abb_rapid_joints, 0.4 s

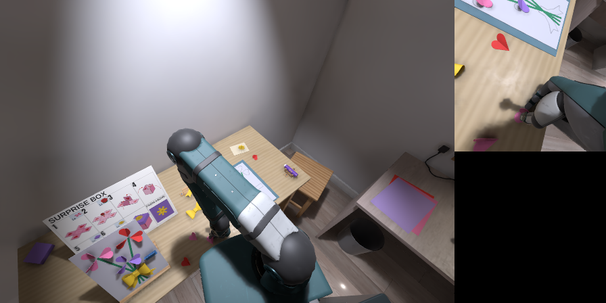R joints -30 68 135 -23 123, 271 147 18, 3 60 -80, -3 -80 -60, 2, tips 15 34 124, 16 59 125, 6 43 74. Torso joints 818. Base. Camera 13 152 962, 61 -17 -78, -28 -96 0
MoveAbsJ [-30.2,67.7,135.3,-23.3,122.6], vmax, fine, tool0;
g_MoveTo 1.6;
Set_thumb [14.6,34.4,124.5];
Set_index [15.7,58.8,125.3];
Set_middle [6.3,43.3,74.2];
Set_torso [817.9];
Set_base [0.0,0.0,0.0];

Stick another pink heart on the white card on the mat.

MoveAbsJ [-30.2,67.7,135.4,-23.3,122.6], vmax, fine, tool0;
g_MoveTo 0.0;
Set_thumb [14.6,39.4,124.5];
Set_index [15.7,54.8,125.2];
Set_middle [6.1,43.7,74.0];
